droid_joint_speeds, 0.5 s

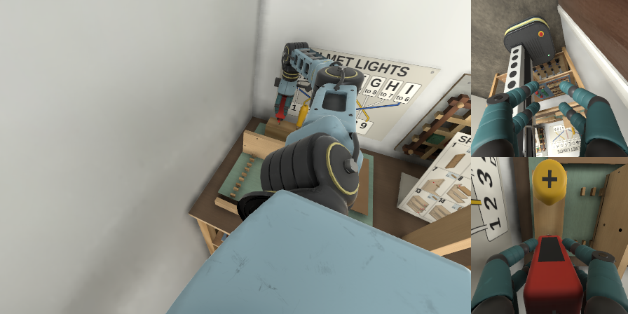R joints 128 97 -133 42 -88 83 32, 229 -769 171, 0 1 -100, -7 100 1, 34, tips 19 -24 130, 19 26 131, -19 27 131, -19 -25 130. L joints 71 126 -116 129 -65 57 -40, 159 341 112, -3 -59 -81, 94 -28 17, 29, tips 19 22 131, 19 -23 131, -19 -23 131, -19 23 131. Torso joints 764. Base. Head -62 50. Camera 87 -70 660, 30 -57 -77, -88 -47 0

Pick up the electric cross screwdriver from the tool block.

[0.00, 0.00, -0.01, -0.01, 0.01, 0.00, 0.00, 0.58, 0.002, -0.073, 0.026, 0.000, 0.104, 0.052, 0.000, 0.106, 0.052, 0.000, -0.102, 0.051, 0.00, 0.00, 0.00, 0.00, 0.00, 0.00, 0.00, 0.74, 0.000, 0.000, 0.000, 0.000, 0.000, 0.000, 0.000, 0.000, 0.000, 0.000, 0.000, 0.000, 0.000, 0.000, 0.000, 0.000, 0.00, 0.00]
